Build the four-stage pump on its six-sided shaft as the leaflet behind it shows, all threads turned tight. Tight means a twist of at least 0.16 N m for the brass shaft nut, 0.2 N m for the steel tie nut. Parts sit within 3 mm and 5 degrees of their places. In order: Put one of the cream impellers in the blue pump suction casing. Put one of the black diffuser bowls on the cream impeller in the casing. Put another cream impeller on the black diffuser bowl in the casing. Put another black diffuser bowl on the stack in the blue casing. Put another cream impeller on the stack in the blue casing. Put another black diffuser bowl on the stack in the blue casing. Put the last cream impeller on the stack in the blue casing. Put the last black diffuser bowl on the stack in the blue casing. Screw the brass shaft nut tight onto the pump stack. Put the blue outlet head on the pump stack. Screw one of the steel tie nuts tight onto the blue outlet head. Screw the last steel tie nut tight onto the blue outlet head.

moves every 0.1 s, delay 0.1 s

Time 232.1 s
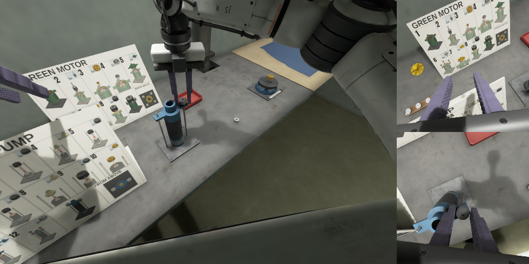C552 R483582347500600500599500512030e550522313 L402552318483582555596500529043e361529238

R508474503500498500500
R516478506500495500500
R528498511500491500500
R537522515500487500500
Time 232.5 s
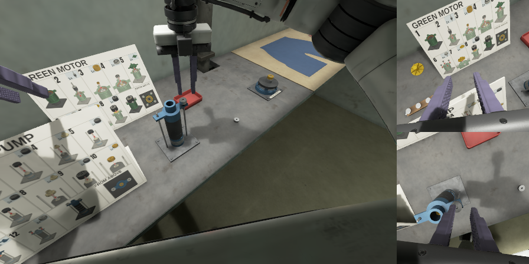C552 R488573349499600501598501518035e552517313 L402552318483582555596500529043e361529238

R540534516499486500500
R540535516499486499500
R539535515500486499500
R539535515501487500500
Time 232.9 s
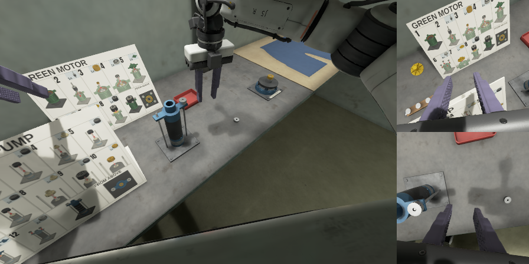C552 R505587355500600499592500538043e566524313 L402552318483582555596500529043e361529238

R540535516500487500500
R540535516500486500500
R539535516500486500500
R539534515500487500500
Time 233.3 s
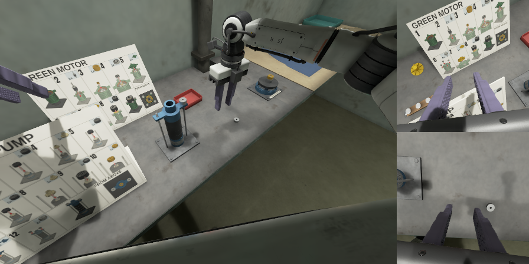C552 R521601361500600499584501554043e577532312 L402552318483582555596500529043e361529238

R538532515501488500500
R535530513501488500500
R527524511501490499500
R518516508500494499500
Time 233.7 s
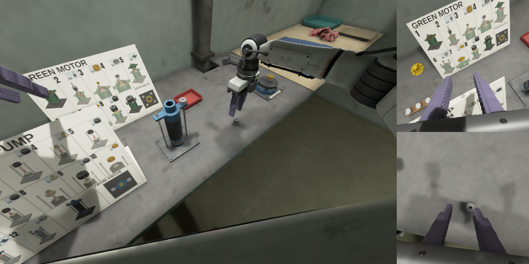C552 R537615367499600499572501569043e584539309 L402552318483582555596500529043e361529238

R509508504500497500500
hold
hold
hold
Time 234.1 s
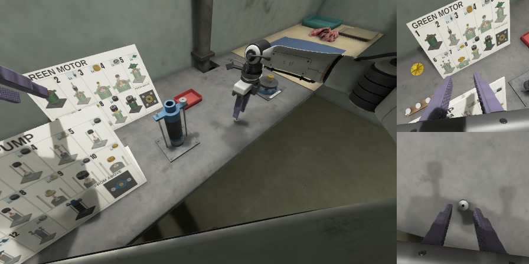C552 R542619369500600500568500574043e585541309 L402552318483582555596500529043e361529238

R500507500
R500515500
R500522500
R500523501
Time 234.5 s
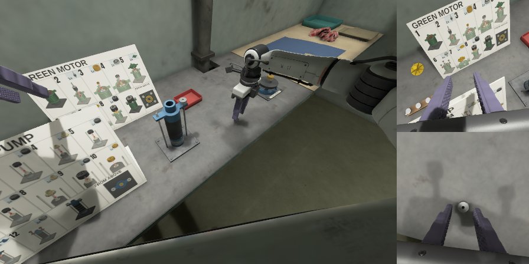C552 R542624369500600500568500574043e584543309 L402552318483582555596500529043e361529238

R499520501501500500500
R500514500
R500508500
hold
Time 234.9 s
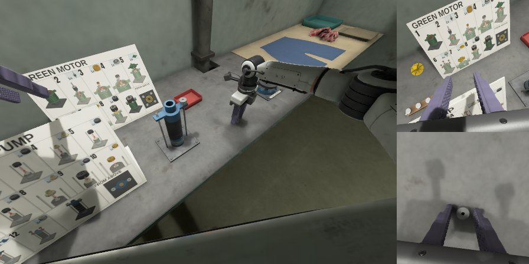C552 R542631370500600500568500574043e583547309 L402552318483582555596500529043e361529238

hold
R500499500500500500460
R500499500500500500460
R500500500500500500460
hold
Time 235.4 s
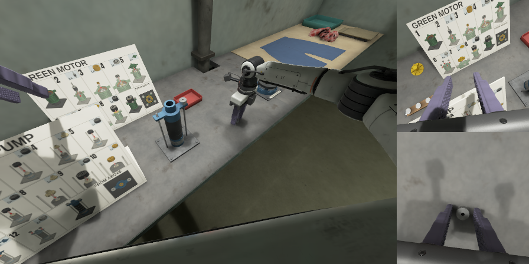C552 R542632370500600500568500574031e583547309 L402552318483582555596500529043e361529238

R500500500500500500476
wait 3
R500491499
R499481499
R496470498500499500500
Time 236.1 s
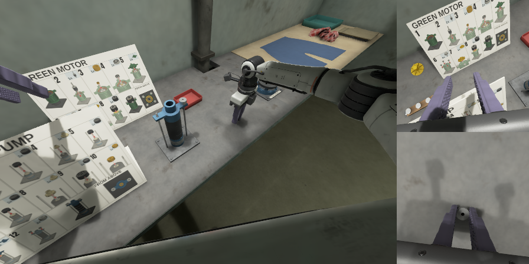C552 R542630369500600500568500574024e583546309 L402552318483582555596500529043e361529238

R491463496500496500500
R485459493500490500500e499478503
R480460490499485500500
R477461488499483500500
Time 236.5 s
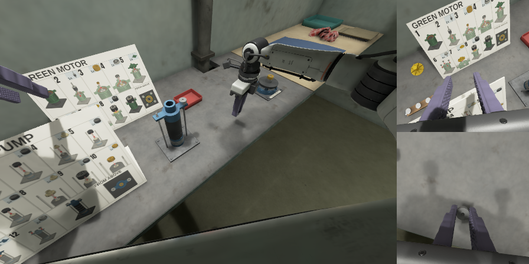C552 R539617368500600501564499577024e585539309 L402552318483582555596500529043e361529238

R475462487499482500500
R474463486499482500500
R474463486500482500500
R473464487500482500500
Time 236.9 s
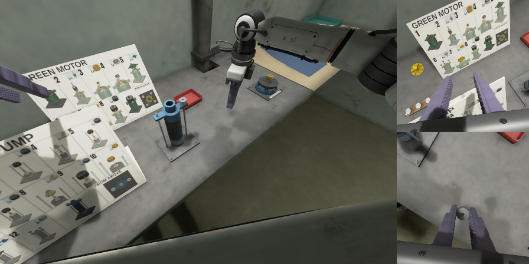C552 R528598362500600500539500592024e582531310 L402552318483582555596500529043e361529238

R472466486500482500500
R471469485500483500500
R470472485499483500500
R468477484499482500500
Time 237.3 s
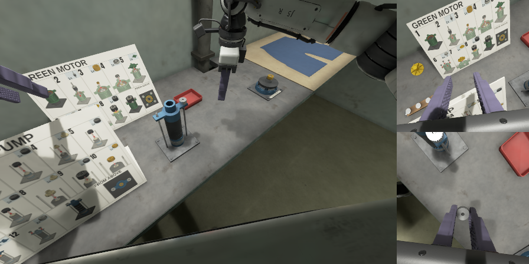C552 R515583356500600501513499599024e575524311 L402552318483582555596500529043e361529238

R467481483500482500500
R466484483500483500500
R466487482500483500500
R465491482500482500500
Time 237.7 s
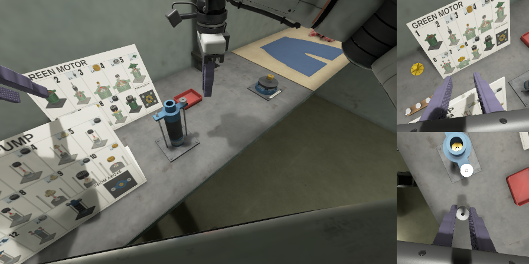C552 R501574349500600500485500599024e565520313 L402552318483582555596500529043e361529238

R464495482500482500500
R463498482500483501500
R463500481500483501500
R464503481500483500500
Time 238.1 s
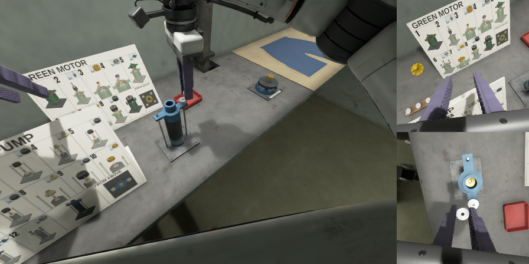C552 R487572342500600500462500593024e553518313 L402552318483582555596500529043e361529238

R466505483500485500500
R473505487500489501500
R481504491500492501500
R491502495
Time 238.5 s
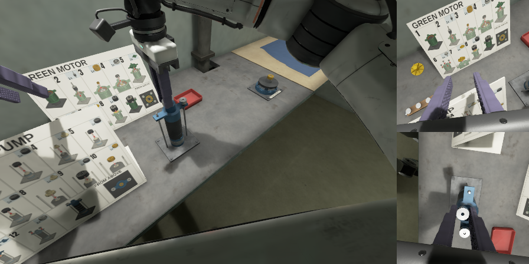C552 R471573334500600500440500580024e541519312 L403552318483582555596500529043e361529238

R497500498500499500500
hold
hold
R493502498
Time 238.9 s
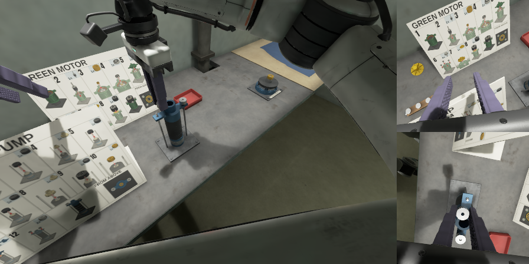C552 R468574333500600500437500578024e539519311 L402552318483582555596500529043e361529238

R487505496
R488510496
R493513498
R497512499
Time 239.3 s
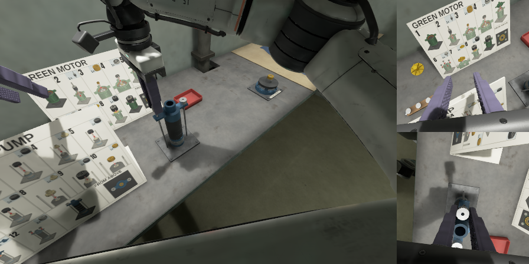C552 R464577331500600500437500578024e535520311 L402552318483582555596500529043e361529238

R499509500
R500507500
R500507500
hold
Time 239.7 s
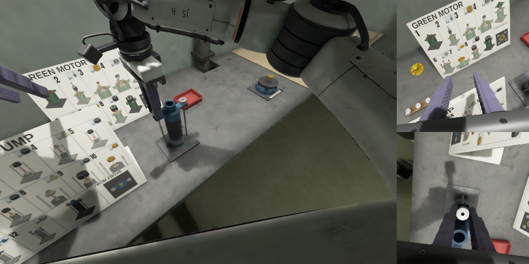C552 R463581331500600500437500578024e535522311 L402552318483582555596500529043e361529238

hold
R501502500500521500500
R501502500500542500500
R501502500500550500500
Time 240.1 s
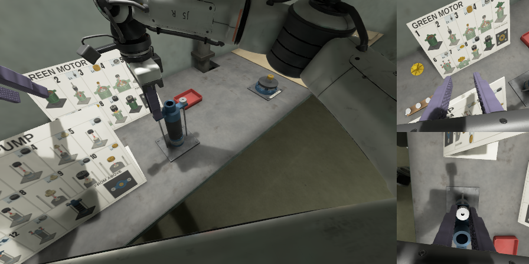C552 R463581331500600500447500585024e535522311 L402552318483582555596500529043e361529238

R501502500500550500500
R501502500500550500500
R501502500500551500500e501493499
R501501500500551500500
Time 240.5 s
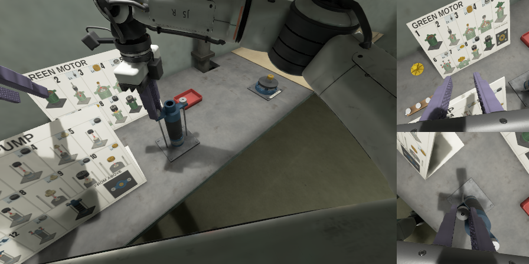C552 R463581332499600501529500596024e535521311 L402552318483582555596500529043e361529238

R501501499500550500500
R501501499499550500500
R501501499499551500500
R501501499499551499500
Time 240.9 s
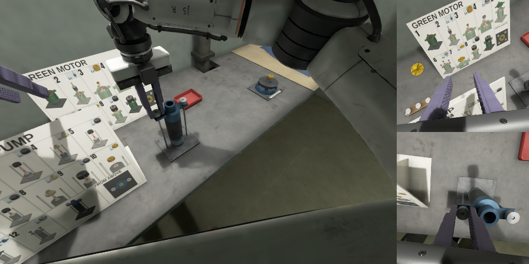C552 R463581332499600501587500550024e536519310 L402552318483582555596500529043e361529238

R500501499499550499500
R500501499499550500500
R500501499500550500500
R500501499500550500500
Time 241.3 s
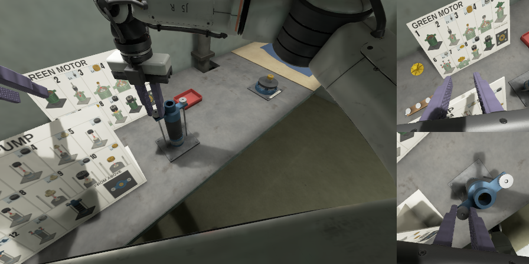C552 R463581332500600500597500476024e535517310 L402552318483582555596500529043e361529238

R500501499499550500500
R500501499499550500500
R499501499500550500500
R499501499500550500500
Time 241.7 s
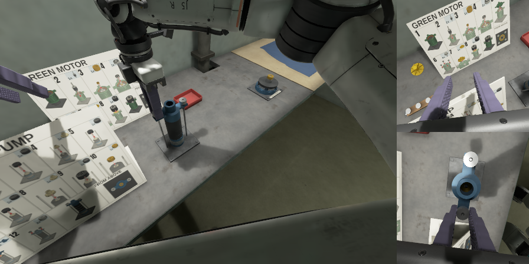C552 R463581332500600500553500415024e535515309 L402552318483582555596500529043e361529238

R499501499499546500500
R499501499499529500500
hold
hold
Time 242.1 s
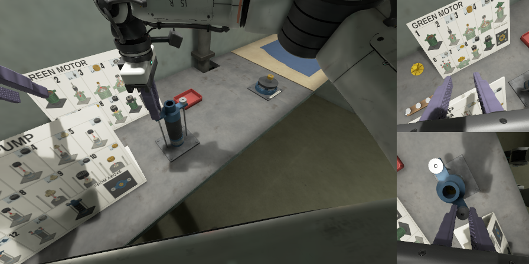C552 R463581332500600500502500400024e535513309 L402552318483582555596500529043e361529238

hold
R499501500500500500510
R499501500500500500506
hold
hold
